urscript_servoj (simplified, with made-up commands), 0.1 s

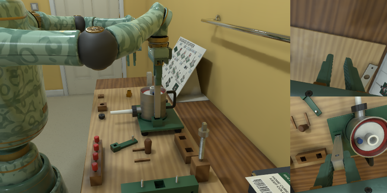R joints 96 17 -78 73 127 -124 98, 569 -84 222, 0 0 -100, -1 100 0, 20. L joints 87 61 -78 88 120 -111 -29, 524 399 159, 1 0 -100, 100 -3 1, 22. Torso joints 295. Base. Camera 412 -822 485, 14 91 -39, 99 -15 -1
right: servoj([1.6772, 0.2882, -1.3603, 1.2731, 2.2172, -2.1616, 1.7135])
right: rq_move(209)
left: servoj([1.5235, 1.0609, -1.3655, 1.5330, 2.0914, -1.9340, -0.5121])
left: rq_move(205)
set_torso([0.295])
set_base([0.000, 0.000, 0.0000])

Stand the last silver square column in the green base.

right: servoj([1.6676, 0.2934, -1.3610, 1.2828, 2.2066, -2.1536, 1.7121])
right: rq_move(223)
set_base([0.000, 0.000, 0.0001])
